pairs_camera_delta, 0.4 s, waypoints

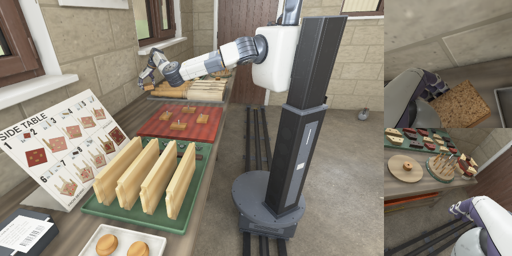R 553 -583 1507, 3 88 47, -41 -42 81, 96, tips 15 -12 123, 21 106 124, 4 106 125, -13 107 122, -28 104 102. L -294 -285 1370, 13 76 64, 98 -21 5, 56, tips 16 -10 124, 21 -81 125, 4 -80 125, -12 -78 121, -28 -77 110. Base. Camera 1284, -3 -88 -47

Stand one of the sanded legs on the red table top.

R: position x=+0 y=+0 z=+0 | L: position x=-23 y=+83 z=-30 rotation rx=+0.3 ry=-21.4 rz=-4.2 grip=-15 thumb thumb_x=+0 thumb_y=-44 thumb_z=-12 index index_x=-1 index_y=+23 index_z=-4 middle middle_x=+0 middle_y=+13 middle_z=-3 ring ring_x=+0 ring_y=+6 ring_z=-1 little little_x=+0 little_y=+1 little_z=+0 | base forward=+0 left=+0 turn_left=+0.0
